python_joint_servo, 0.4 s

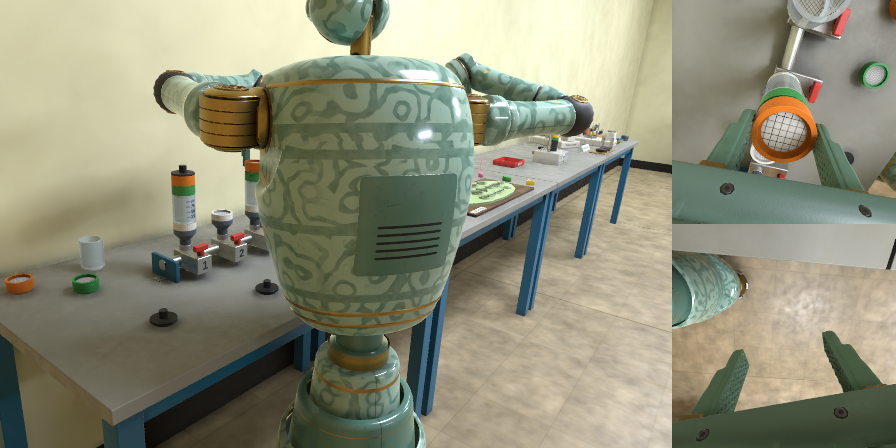R joints 99 93 -70 131 -126 134 123, 318 -400 318, 0 0 -100, 74 -68 0, 73. L joints 103 16 -91 73 -122 110 -36, 567 73 250, 0 0 -100, -84 -54 0, 55. Torso joints 294. Base. Camera -839 431 542, 87 -38 -30, -38 -92 5
right.servo_j([1.734, 1.620, -1.218, 2.284, -2.194, 2.335, 2.145])
right.gripper.move(0.073)
left.servo_j([1.793, 0.278, -1.591, 1.268, -2.134, 1.929, -0.635])
left.gripper.move(0.055)
torso.move(0.294)
base.move(0.000, 0.000, 0.000)

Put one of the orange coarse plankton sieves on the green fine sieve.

right.servo_j([1.733, 1.618, -1.218, 2.282, -2.195, 2.335, 2.145])
left.servo_j([1.777, 0.276, -1.594, 1.264, -2.138, 1.912, -0.630])
left.gripper.move(0.051)
